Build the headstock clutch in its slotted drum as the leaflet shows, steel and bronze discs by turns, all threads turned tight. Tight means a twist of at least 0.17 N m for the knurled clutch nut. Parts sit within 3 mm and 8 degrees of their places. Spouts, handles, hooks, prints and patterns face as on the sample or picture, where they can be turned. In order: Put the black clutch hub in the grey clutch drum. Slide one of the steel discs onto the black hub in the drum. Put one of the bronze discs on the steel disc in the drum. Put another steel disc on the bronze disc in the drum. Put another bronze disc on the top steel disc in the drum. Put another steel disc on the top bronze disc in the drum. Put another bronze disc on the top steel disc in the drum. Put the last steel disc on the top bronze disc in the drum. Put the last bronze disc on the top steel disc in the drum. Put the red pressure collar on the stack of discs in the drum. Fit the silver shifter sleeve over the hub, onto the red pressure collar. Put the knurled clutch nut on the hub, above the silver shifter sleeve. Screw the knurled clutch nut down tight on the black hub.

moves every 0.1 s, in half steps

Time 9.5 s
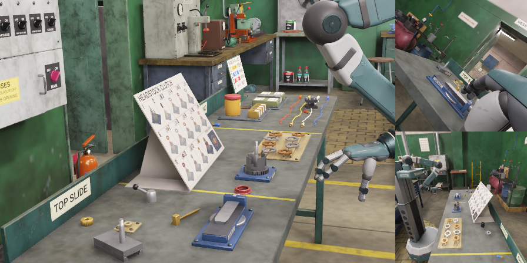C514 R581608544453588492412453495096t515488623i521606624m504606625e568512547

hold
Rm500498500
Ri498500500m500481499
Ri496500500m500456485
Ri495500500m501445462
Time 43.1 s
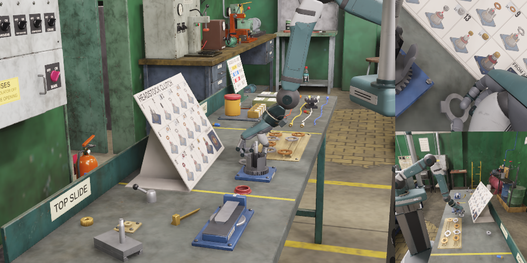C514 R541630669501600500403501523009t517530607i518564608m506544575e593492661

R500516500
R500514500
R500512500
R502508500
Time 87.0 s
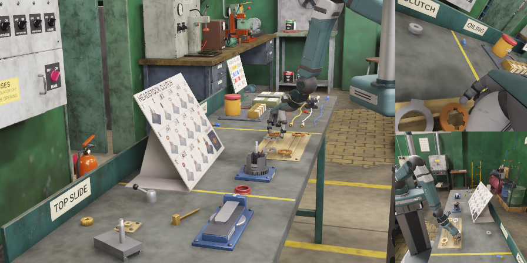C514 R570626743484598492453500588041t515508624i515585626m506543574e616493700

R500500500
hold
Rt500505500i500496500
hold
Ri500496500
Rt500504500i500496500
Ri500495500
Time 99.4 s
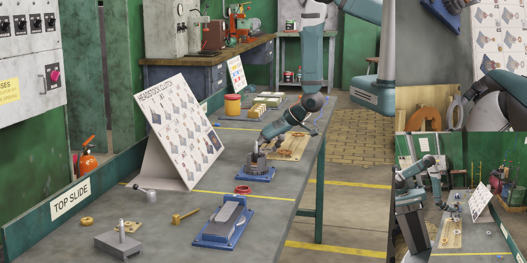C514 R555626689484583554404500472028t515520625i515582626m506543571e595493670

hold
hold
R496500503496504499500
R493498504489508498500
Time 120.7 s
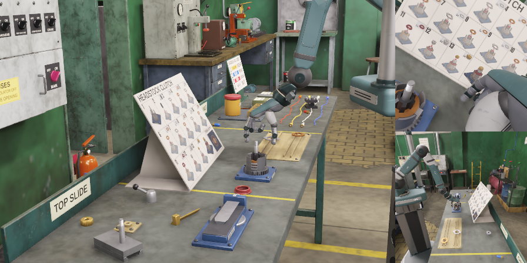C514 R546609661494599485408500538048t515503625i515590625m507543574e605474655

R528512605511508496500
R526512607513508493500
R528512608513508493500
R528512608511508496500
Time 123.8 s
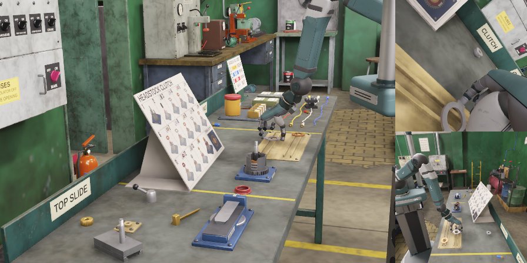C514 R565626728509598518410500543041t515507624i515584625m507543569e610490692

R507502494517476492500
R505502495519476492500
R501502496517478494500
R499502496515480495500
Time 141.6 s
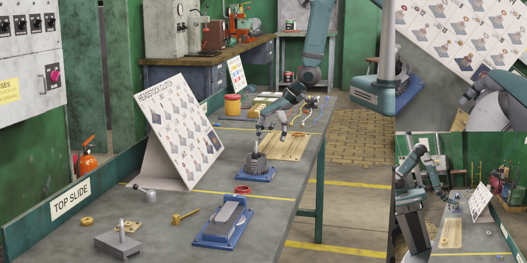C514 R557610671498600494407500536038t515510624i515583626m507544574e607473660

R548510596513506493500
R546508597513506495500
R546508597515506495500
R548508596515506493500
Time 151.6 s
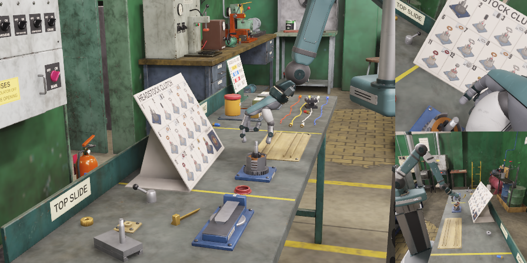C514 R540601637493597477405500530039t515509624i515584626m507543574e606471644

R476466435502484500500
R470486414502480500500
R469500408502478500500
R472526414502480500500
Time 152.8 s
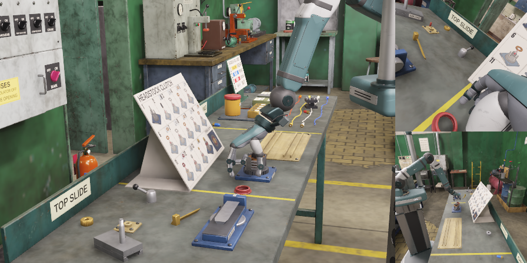C514 R529618603500598479400501503040t515509624i515584626m507544575e595488626

hold
R494522499
R489544498
R492548500
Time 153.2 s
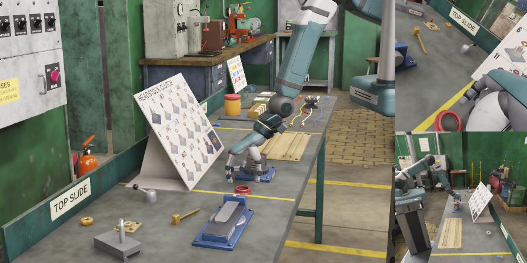C514 R527623603500598479400501503040t515509624i515584626m507544575e593492626

R496538501
R500522502
hold
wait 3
Rt500505500i500496500
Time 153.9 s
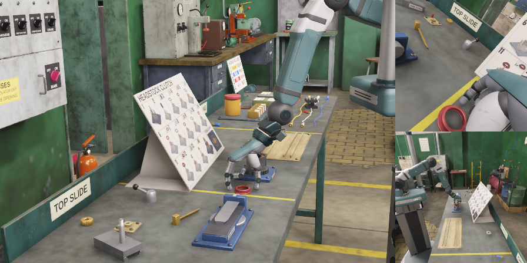C514 R527628603500598479400501503040t515509624i515584626m507544575e591497625

hold
Ri500495500
Rt500504500i500495500
Ri500495500
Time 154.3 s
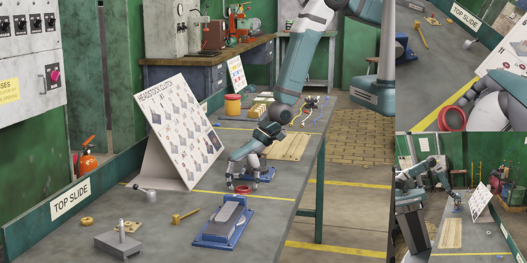C514 R527628603500598479400501503032t515514624i515579626m507544575e591497625

Rt500504500i500494500
Rt500504500i500494500
Rt500504500i500494500
Rt500504500i500494500
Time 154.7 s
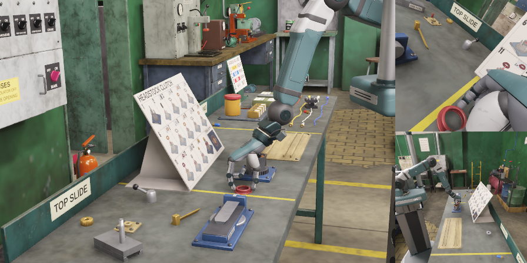C514 R527628603500598479400501503025t515518624i515572626m507544574e591497625

Rt501500500i500498500
Rt501504500i501495499m500500498
Rt501505499i501494498m500500497
Rt500507499i501493499m500500497
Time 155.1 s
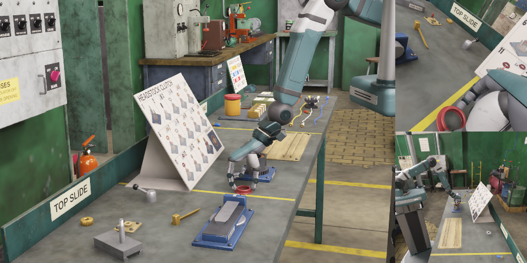C514 R527628603500598479400501503024t515518624i515570625m507544573e591497625

Rm500500497
Rm500500497
Rm500500497
Rm500500497
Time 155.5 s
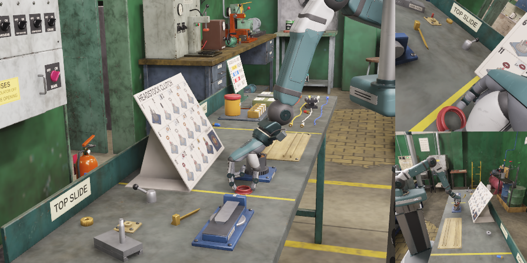C514 R527628603500598479400501503023t515519624i515570626m507544569e591497625

R500496500
R500474502
R503450504
R507430515500502500500
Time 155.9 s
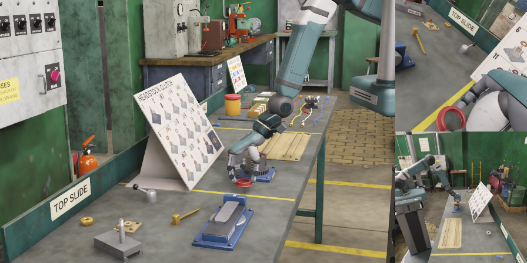C514 R527621604500598479400501503023t515519624i515570626m507544567e593492626

R512418528500504500500
R515414542500508500500
R519418553500510500500
R526432566500512500500
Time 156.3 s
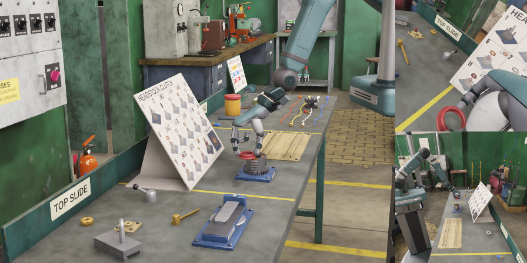C514 R530605612498598479400500509023t515519624i515570626m507544567e602477632

R530448577500514500500
R532470585500516498500
R533492589500518498500
R529512580500516500500
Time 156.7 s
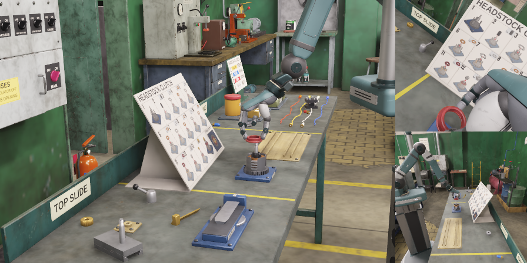C514 R538598632495598480403500523023t515519624i515570626m507544567e609469640

R523526563500512500500
R512538536
R503540514500502500500
R501526504
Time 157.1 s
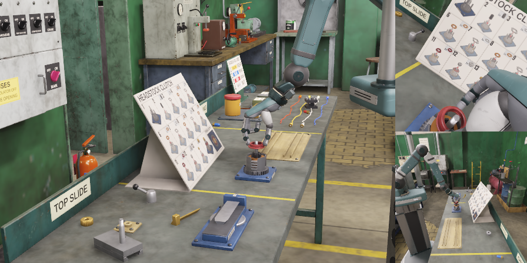C514 R540606638495598480404500527023t515519624i515570626m507544567e605473644

hold
R500500502500500500500
hold
hold
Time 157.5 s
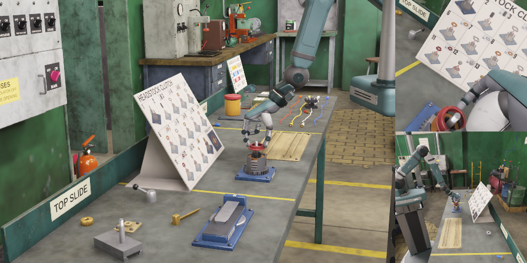C514 R540606638495598480404500527023t515519624i515570626m507544567e604474644

R500508500
R500518500
R500520500
R498518500
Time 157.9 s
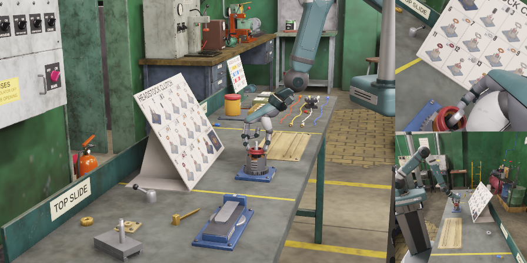C514 R540610638495598480404500527023t515519624i515570626m507544567e602476644

R500518500
R502516502
R500510500
R500504500
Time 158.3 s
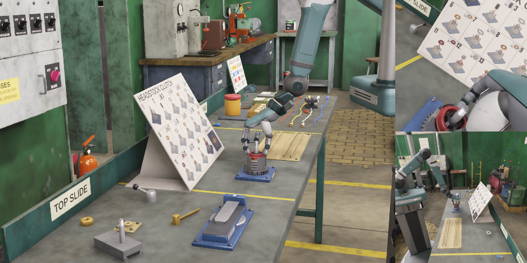C514 R540613638495598480404500527023t515519624i515570626m507544567e600478644

hold
hold
hold
Rt500504500i500495499m500500499
Rt500501500i500498500
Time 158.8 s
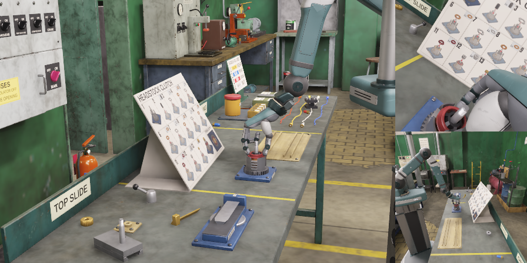C514 R540613638495598480404500527024t515518624i515570626m507544567e600479644

Rt500499500i500501500m500500501
Rt500497500i500504500m500500501
Rt500495500i500505500
Rt500495500i500508500m500500503
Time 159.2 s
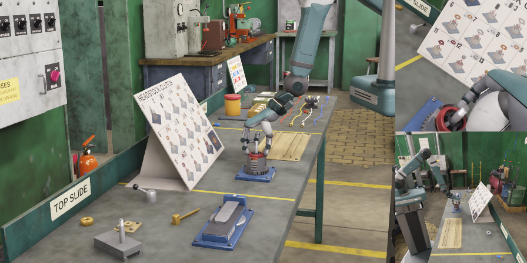C514 R540613638495598480404500527030t515515625i515575626m507544567e600479644

Rt500499500i500505500m500500505
Rt500501500m500500505
R502496500m499500504
R500474500
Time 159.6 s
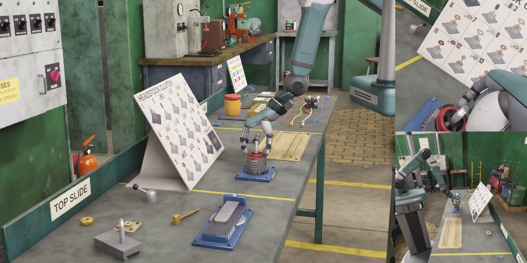C514 R540612638495598480404500527032t515514625i515579626m507544573e600478644

R499448504t500501500
R495436517500504500500
R489438537500508500500
R481462565500514500500
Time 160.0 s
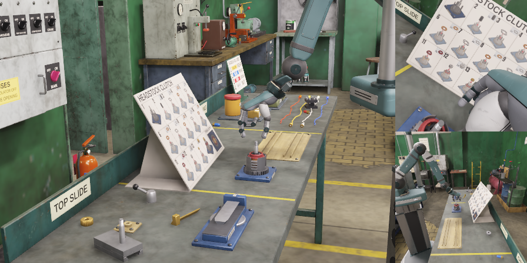C514 R539600642494598480405500530031t515515625i515579626m506544574e608470646

R474486591500520500500
R468498603500522500500
R469498606500520500500
R471498606502520500500
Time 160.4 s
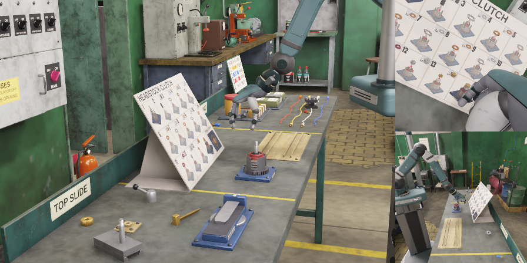C514 R531598666491598481411501546031t515515625i515579626m506544574e608471655

R473500606500518500500
R473500608500518500500
R471500608500518500500
R471500608500516502500
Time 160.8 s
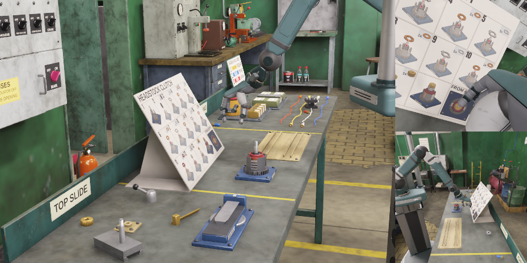C514 R524598688489598483418501558031t515515625i515579626m506544574e606476665

R471500606502516502500
R473500606500516500500
R473500606500514500500
R473500606502514502500
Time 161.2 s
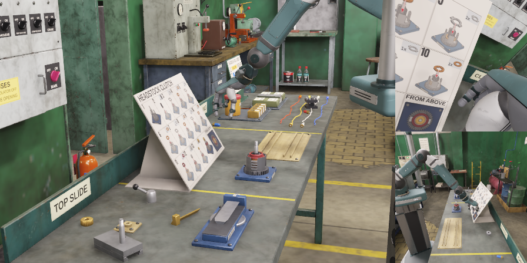C514 R518598711487598484426501567031t515515625i515579626m506544574e604483674

R473502606502514502500
R472514604500512502500
R474526599500512502500
R474540593500510500500
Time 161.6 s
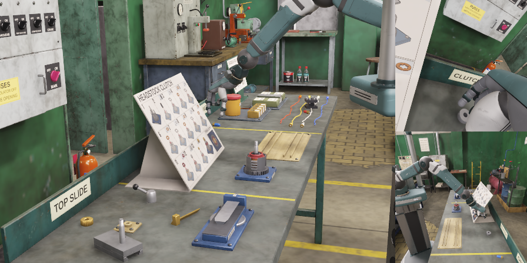C514 R512601730486598485431501573031t515515625i515579626m506544574e601495684

R477554588500510500500
R480566580502508502500
R484570569502506502500
R488560551502506502500
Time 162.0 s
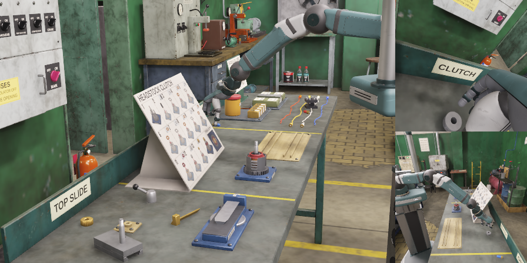C514 R507616749485598486436501577031t515515625i515579626m506544574e597517692

R489544537
R494524520
hold
hold
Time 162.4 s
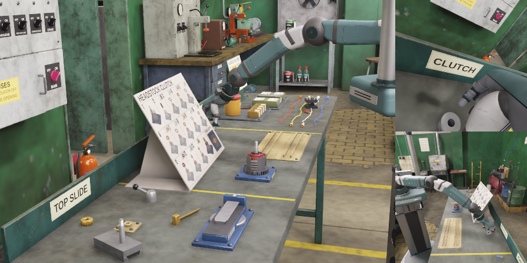C514 R505620753485598487437500578031t515515625i515579626m506544574e597527694

hold
R498516502
R499530504
R498534502
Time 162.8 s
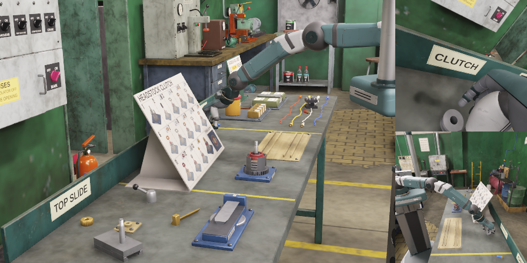C514 R505625753485598487437500578031t515515625i515579626m506544574e597531694

R500528500
R500518500
hold
hold
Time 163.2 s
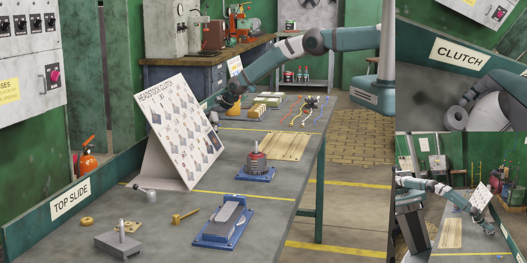C514 R505628753484598487437500578031t515515625i515579626m506544574e597535694

hold
Rt500505500i500494500
hold
Rt500505500i500493500
Rt500505500i500493500
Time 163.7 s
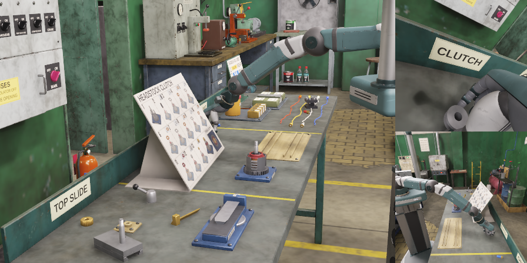C514 R505628753484598487437500578023t515520625i515573626m506544574e597535694

Rt500504500i500493500
Rt500504500i500492499
Rt500499500
Rt500504499i500494498
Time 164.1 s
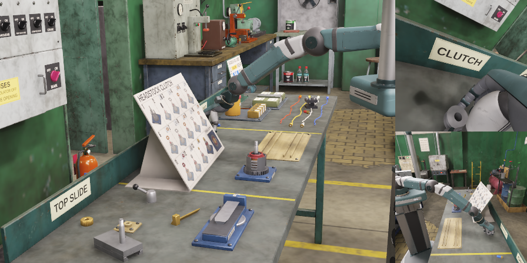C514 R505628753484598487437500578019t515521625i515568626m506544574e597535694

Rt501507498i501493498m500500497
hold
Rm500500497
Rt500506499m500500497
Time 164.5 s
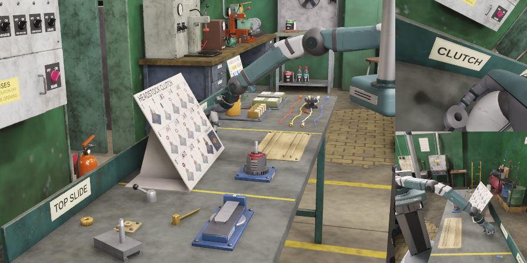C514 R505628753484598487437500578018t515522624i515567625m506544571e597535694

Rm500500497
hold
Rm500500497
R502484498
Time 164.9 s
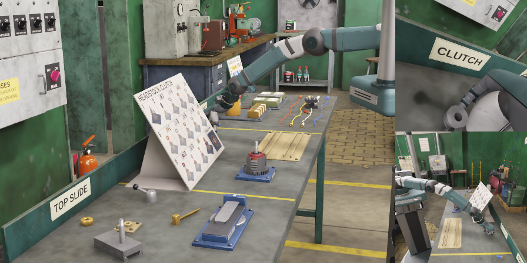C514 R505628753485598487437500578019t515522624i515567625m506544567e597535694

R501460496
R505438485
R512424467500498500500
R516420448500496500500
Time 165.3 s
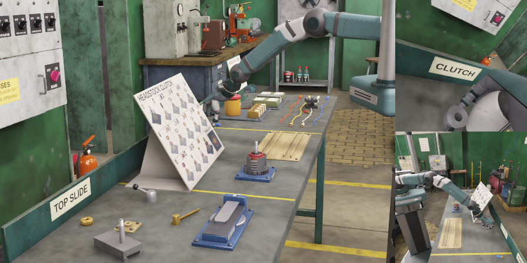C514 R507614748484598487436499577019t515522624i515567625m506544566e597520693

R519424433500494498500
R523434424500492498500
R525446415500490498500
R526458409500490498500
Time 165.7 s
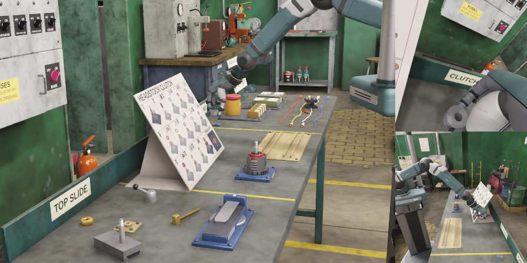C514 R511602734485598487432499573019t515522624i515567625m506544566e600497685

R527472405498490498500
R528484398498488498500
R530492398500486498500
R530498398500486498500
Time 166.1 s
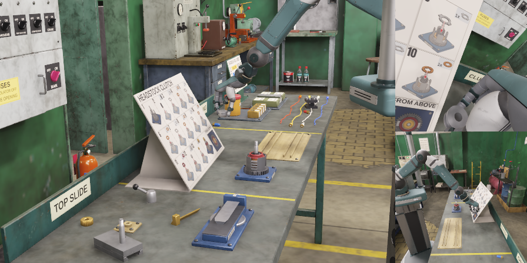C514 R519598710487598485425500566019t515522624i515567625m506544566e604484676

R528500398500486498500
R528500398500486500500
R528498398498486500500
R528498398498484498500
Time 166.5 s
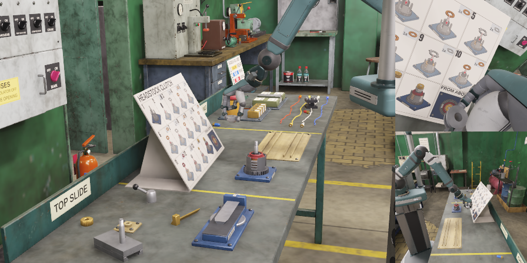C514 R525597689488598483418500558019t515522624i515567625m506544566e606476667

R528498398500484498500
R530498398500482498500
R528498398500482500500
R528498398500482500500
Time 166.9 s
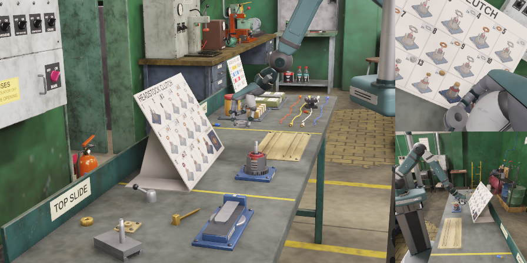C514 R532597667491598482411500546019t515522624i515567625m506544566e608471658

R530498396500480498500
R528498398500480498500
R528500400498480500500
R525500413498482500500
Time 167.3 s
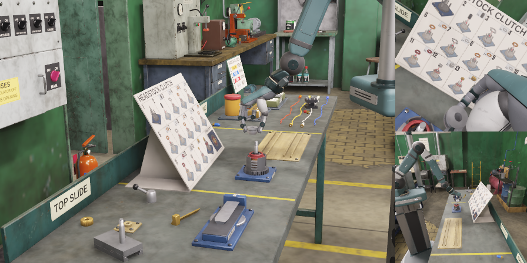C514 R538597648493598481406500534019t515522624i515567625m506544566e610468649

R518500431500486500500
R511498455498492500500
hold
hold
